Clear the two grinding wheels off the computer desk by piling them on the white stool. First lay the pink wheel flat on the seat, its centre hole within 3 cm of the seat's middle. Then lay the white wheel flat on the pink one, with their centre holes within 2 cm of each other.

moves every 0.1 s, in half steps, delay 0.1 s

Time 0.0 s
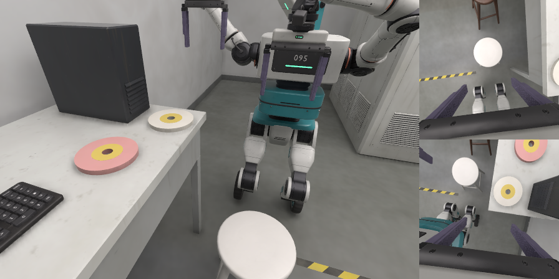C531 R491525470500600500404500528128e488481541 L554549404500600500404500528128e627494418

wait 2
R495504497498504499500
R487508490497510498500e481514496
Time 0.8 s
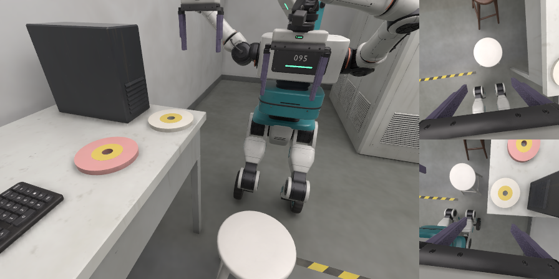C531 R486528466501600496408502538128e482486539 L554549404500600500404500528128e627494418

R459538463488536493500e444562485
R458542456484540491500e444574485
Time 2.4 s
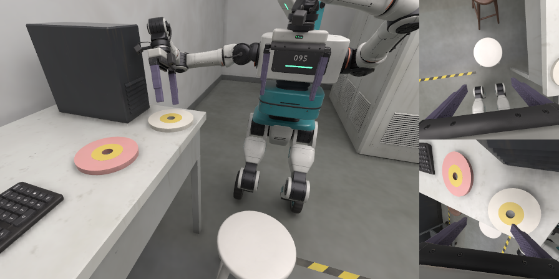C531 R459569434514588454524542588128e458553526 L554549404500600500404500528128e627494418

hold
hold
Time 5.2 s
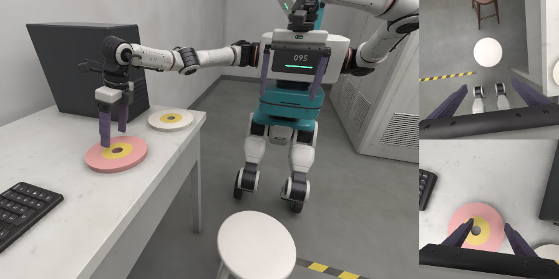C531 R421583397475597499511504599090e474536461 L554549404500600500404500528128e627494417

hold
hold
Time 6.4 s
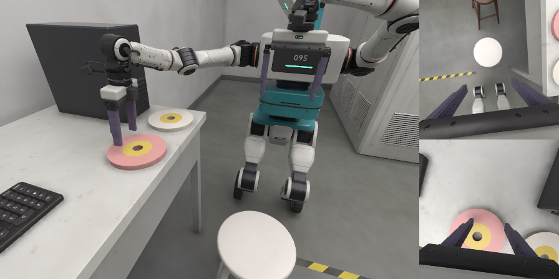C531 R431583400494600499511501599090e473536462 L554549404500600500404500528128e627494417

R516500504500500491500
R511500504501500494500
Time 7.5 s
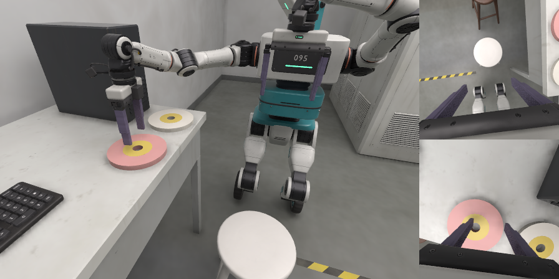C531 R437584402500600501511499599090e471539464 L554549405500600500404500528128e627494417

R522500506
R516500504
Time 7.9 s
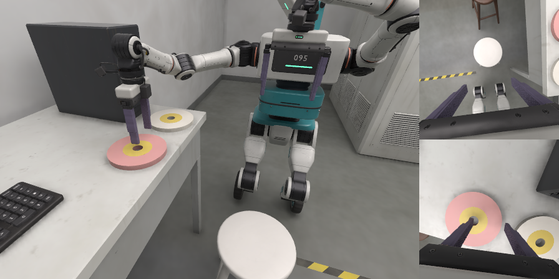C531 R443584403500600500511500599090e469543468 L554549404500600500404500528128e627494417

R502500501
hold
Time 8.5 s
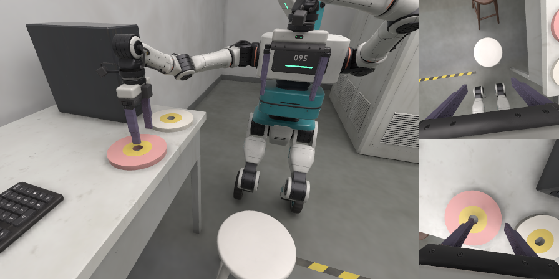C531 R443584403500600500511500599090e469543468 L554549405500600500404500528128e627494417

R498528499
R498528499
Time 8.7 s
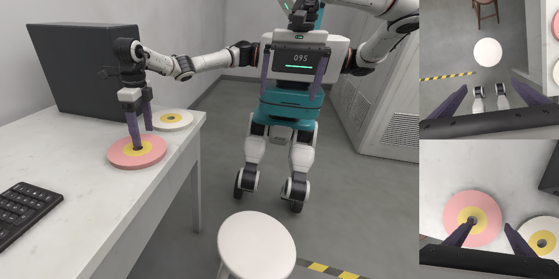C531 R443587403500600500511500599090e469545469 L554549405500600500404500528128e627494417

R500522500
R500516500
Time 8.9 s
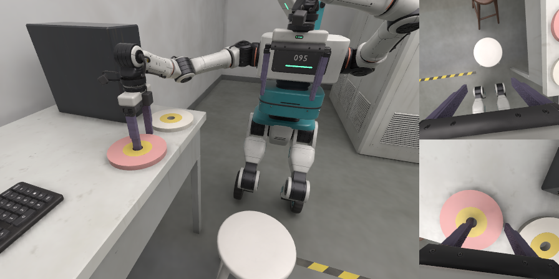C531 R443590403500600500511500599090e468546469 L554549404500600500404500528128e627494417

R500510500
hold
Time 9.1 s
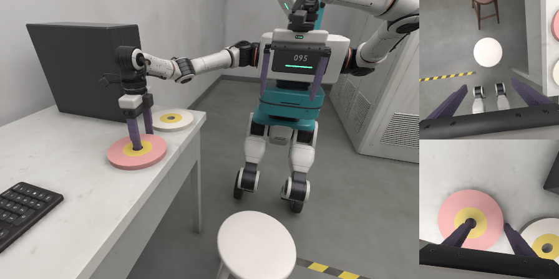C531 R443591403500600500511500599090e468547470 L554549404500600500404500528128e627494417

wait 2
R500500500500500500460
R500500500500500500460
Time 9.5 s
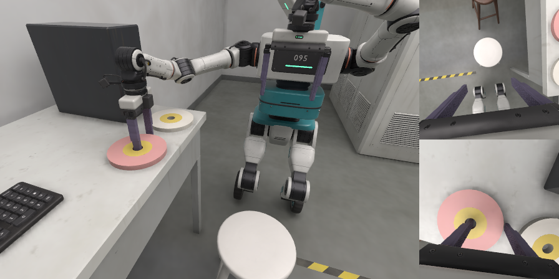C531 R443591403500600500511500599090e468547470 L554549404500600500404500528128e627494417

R500500500500500500460
R500500500500500500460
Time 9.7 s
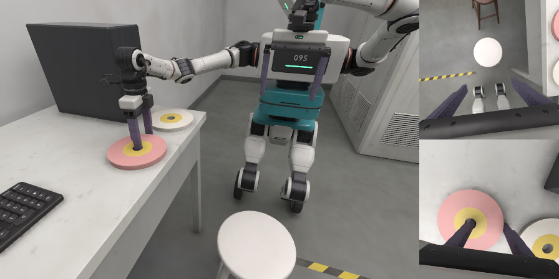C531 R443591403500600500511500599077e468547470 L554549404500600500404500528128e627494417

R500500500500500500490
R500500500500500500490
R500500500500500500490
hold
R500492500
R500480500
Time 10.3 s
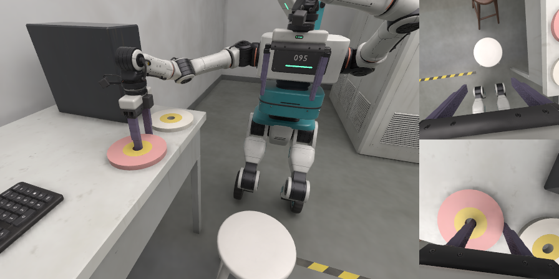C531 R443591403500600500511500599078e468547470 L554549404500600500404500528128e627494417

R505462498e499476497
R513448493497500501500e497466496
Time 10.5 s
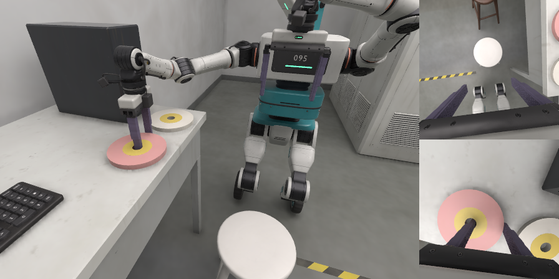C531 R443590403500600502511498599078e468546469 L554549404500600500404500528128e627494417

R515446494e497466498
R515458494e497476501
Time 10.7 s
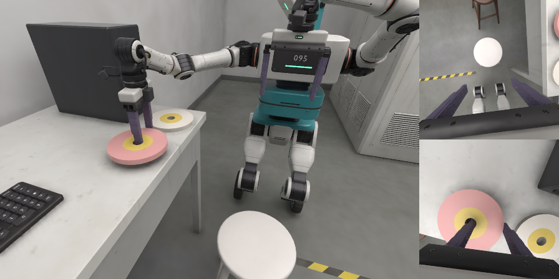C531 R445583403500600502511498599078e469541468 L554549404500600500404500528128e627494418

R510474494e498488503
R505486496496500500500
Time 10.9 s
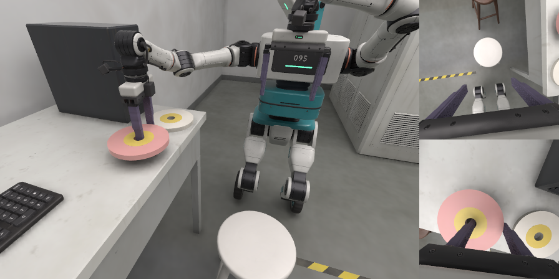C531 R446581402500600501511499599078e469540468 L554549404500600500404500528128e627494418

R501492498
hold
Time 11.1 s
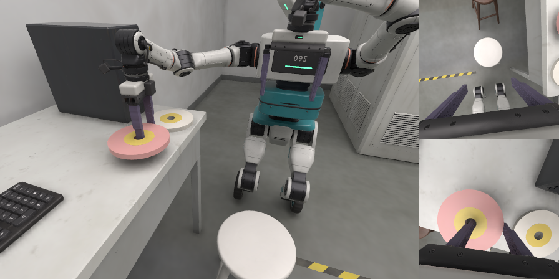C531 R446581402500600501511499599078e469539468 L554549404500600500404500528128e627494418

hold
R501494498495500502500
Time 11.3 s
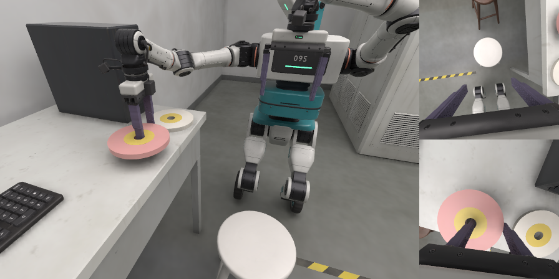C531 R446581402500600501511499599078e469539468 L554549404500600500404500528128e627494418

R505494498 L504500500
R521492496 L519500499
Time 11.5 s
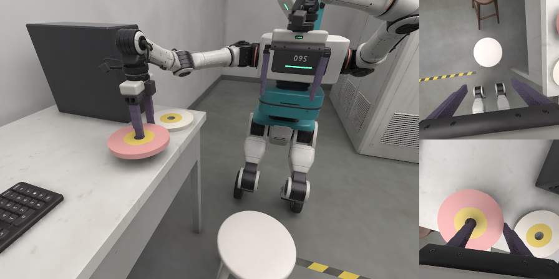C531 R446581402500600500511500599078e468540469 L554549404500600500404500528128e627494418

R541492493498498499500 L536500497
R564490488497496501500e497488505 L552498493
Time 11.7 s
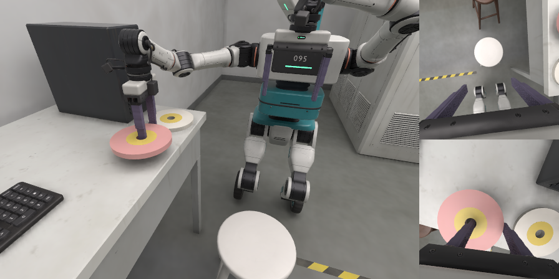C531 R451581401500600500511500599078e468541469 L558549404500600500404500528128e631494416

R580490485497494501500e494480506 L564498492e563494490
R594492484496494500500e500478500 L573500493e570504494
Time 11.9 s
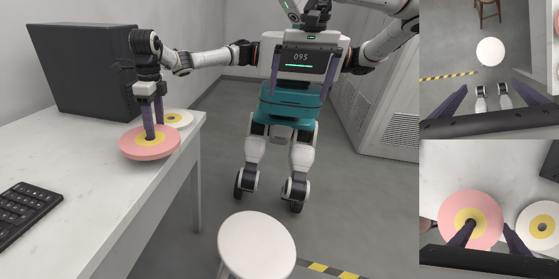C531 R457580400499600500509500600078e468540469 L563548403500600500404500528128e635493415

R601494483497494498500e504478493 L577500490e571506496
R607490482497494498500e510466487 L571496492e566500496
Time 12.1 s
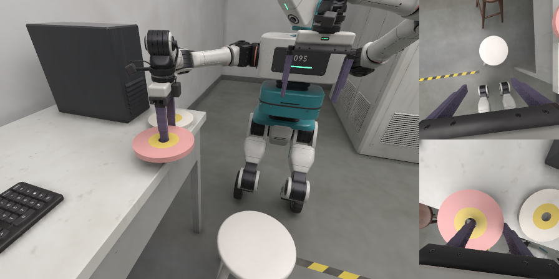C531 R471580397500600500506500600078e468536469 L573549402500600500404500528128e647493414

R607494485497494498500e515474481 L565500495e558504498
R607506482497494498500e520492472 L554500494e547504501
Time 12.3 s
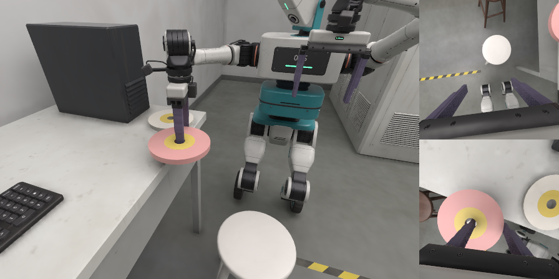C531 R483580396500600500504500600078e470533466 L580549401499600500404500528128e654494414

R602520482496494500500e524506465 L544500495
R595536482496494500500e523518467 L536500497
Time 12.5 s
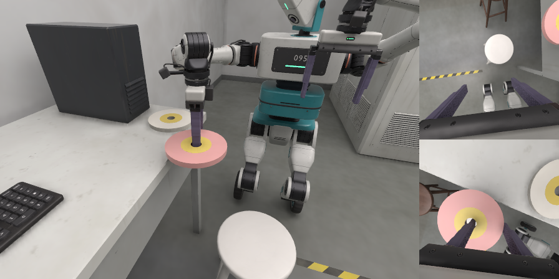C531 R491582394500600500502500600078e471534465 L584549400500600500404500528128e656494414

R587552485497496498500e524526470 L526500499
R579566487497496498500e525532473 L514500499
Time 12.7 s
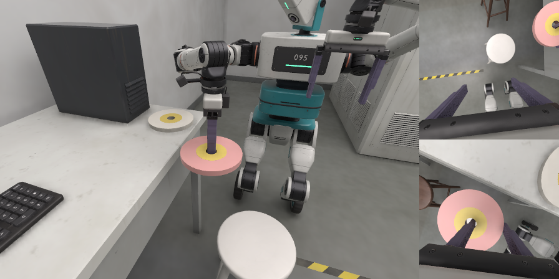C531 R502587392500600500500500600078e474536461 L588549400500600500404500528128e660494414

R567576487e523532476
R557582488496498500500
